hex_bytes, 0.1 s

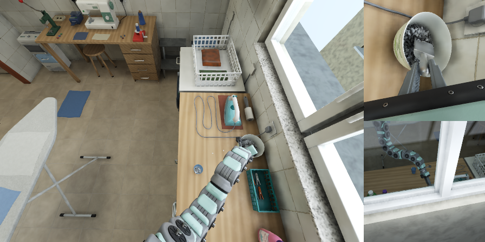R 418 860 229, 56 78 28, 73 -63 28, 21. Base. Camera 974, 0 89 46, 100 0 0

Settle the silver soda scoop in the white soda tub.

80F7F88068427FF8E2FF0800800800
